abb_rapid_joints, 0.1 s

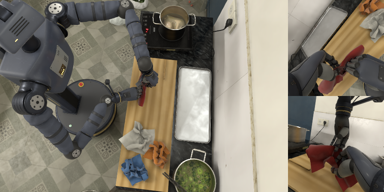R joints 29 33 -69 114 -26 -42 94, 496 27 853, 41 55 -73, 83 10 54, 7, tips 15 31 125, 15 62 125, 7 43 74, -10 40 66, -21 39 60. L joints 86 23 -96 89 77 -76 56, 534 43 898, -41 8 -91, -89 19 42, 2, tips 15 -40 122, 21 -56 125, 4 -57 125, -13 -53 122, -28 -55 109. Torso joints 681. Base. Camera 577 -389 2007, -4 30 -95, 99 14 1
T_ROB_R: MoveAbsJ [28.7,33.1,-68.8,113.7,-25.8,-41.6,94.2], vmax, fine, tool0;
T_ROB_R: g_MoveTo 6.8;
T_ROB_R: Set_thumb [14.9,31.0,124.7];
T_ROB_R: Set_index [15.2,62.4,125.5];
T_ROB_R: Set_middle [6.6,43.1,74.2];
T_ROB_R: Set_ring [-9.9,40.4,65.9];
T_ROB_R: Set_little [-21.1,39.3,59.8];
T_ROB_L: MoveAbsJ [86.2,22.8,-95.6,88.5,76.5,-75.7,56.1], vmax, fine, tool0;
T_ROB_L: g_MoveTo 1.6;
T_ROB_L: Set_thumb [15.5,-39.9,122.4];
T_ROB_L: Set_index [21.1,-55.8,124.6];
T_ROB_L: Set_middle [3.8,-57.1,124.6];
T_ROB_L: Set_ring [-12.8,-53.0,122.0];
T_ROB_L: Set_little [-27.5,-55.1,109.3];
Set_torso [681.1];
Set_base [0.0,0.0,0.0];

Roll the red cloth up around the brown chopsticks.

T_ROB_R: Set_thumb [14.9,31.1,124.7];
T_ROB_R: Set_index [14.7,62.7,125.8];
T_ROB_R: Set_middle [6.6,43.0,74.3];
T_ROB_R: Set_ring [-9.9,40.4,65.6];
T_ROB_R: Set_little [-20.9,39.3,59.9];
T_ROB_L: g_MoveTo 0.4;
T_ROB_L: Set_thumb [15.6,-41.7,121.9];
T_ROB_L: Set_index [20.9,-53.4,123.6];
T_ROB_L: Set_middle [3.9,-56.5,124.3];
T_ROB_L: Set_ring [-12.8,-53.2,122.0];
Set_base [-0.1,0.0,0.0];
